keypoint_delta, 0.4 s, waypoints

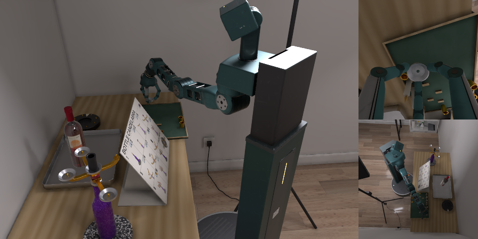R -189 810 1563, 0 100 0, 75 0 -66, 44, tips 0 -31 152, 26 15 152, -26 15 152. Base. Camera 901, -1 52 85, 100 2 0

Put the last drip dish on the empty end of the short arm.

R500400500511500491490500510t500506498i493495497m508496497
